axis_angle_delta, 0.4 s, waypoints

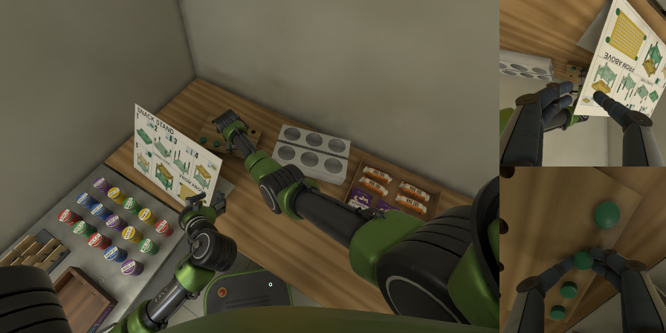R 701 -7 42, -3 0 -100, -100 -4 3, 24, tips 0 -21 145, 12 19 147, -12 20 146. L 378 71 236, 73 -22 -65, 28 96 0, 29, tips 0 24 145, 12 -22 147, -12 -23 147. Base. Camera 99 -9 872, 50 -7 -86, -14 -99 0

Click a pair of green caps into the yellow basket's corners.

right position: 0.0 0.1 0.5; rotation: -0.05 1.00 -0.06 0.1; gripper: 0.6; thumb: 0.0 1.2 -0.4; index: 0.0 -0.9 -0.3; middle: 0.0 -1.2 -0.3
left position: 0.0 0.0 0.0; gripper: 3.0; thumb: 0.0 0.0 0.0; index: 0.0 0.0 0.0; middle: 0.0 0.0 0.0
base: 0.0 0.0 0.0
